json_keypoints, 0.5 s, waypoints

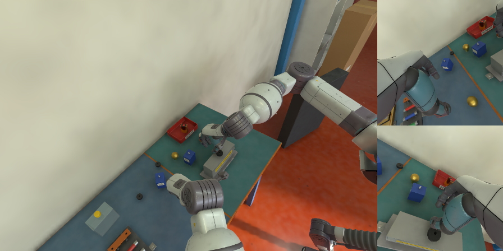R 772 -94 109, 0 1 -100, 92 -39 -1, 29, tips 31 37 152, 34 86 154, 9 86 155. L 767 204 180, 0 0 -100, -96 28 0, 48, tips 21 -11 153, 21 -104 154, 9 -54 92. Base. Camera 555 453 923, 34 -57 -74, -90 -42 -10
{"right": {"points": [772.4, -95.0, 229.3, 749.7, -84.3, 109.5, 794.8, -103.5, 109.2], "thumb": [30.6, 36.5, 152.4], "index": [33.8, 85.9, 154.3], "middle": [8.7, 86.0, 154.5]}, "left": {"points": [766.8, 204.1, 299.5, 734.1, 212.9, 179.5, 799.6, 194.2, 179.6], "thumb": [21.2, -10.9, 153.3], "index": [21.0, -104.3, 154.1], "middle": [8.9, -54.3, 92.4]}, "base": [0.0, 0.0, 0.000]}

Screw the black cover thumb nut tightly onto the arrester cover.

{"right": {"points": [736.8, -90.8, 228.7, 710.2, -78.8, 108.9, 762.9, -100.8, 108.6], "thumb": [15.5, 27.5, 153.1], "index": [33.8, 86.0, 154.3]}, "left": {"points": [765.6, 202.4, 300.2, 733.0, 211.4, 180.2, 798.5, 192.7, 180.3], "thumb": [21.8, -10.8, 152.5], "index": [21.0, -104.5, 154.1], "middle": [8.9, -54.4, 92.0]}, "base": [0.0, -0.3, -0.001]}
